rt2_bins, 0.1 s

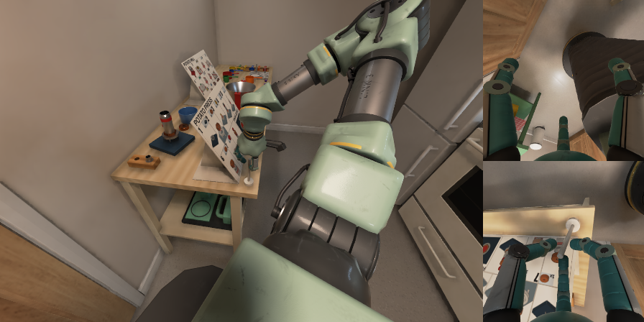R 298 -511 118, 16 -22 -96, 24 95 -18, 25, tips 0 -21 146, 18 10 147, -18 10 147. L 282 136 222, 0 0 -100, 0 -100 0, 142, tips 0 82 147, 71 -41 147, -71 -41 147. Base. Head -59 41. Camera 67 -74 551, 39 -64 -66, -85 -52 0

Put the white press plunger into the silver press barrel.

0 128 128 128 128 128 128 226 128 130 128 126 127 128 130 127 128 128 128 128 128 128 128 0 128 128 128 128 128 128 128 128 128 128 128 128 128 128
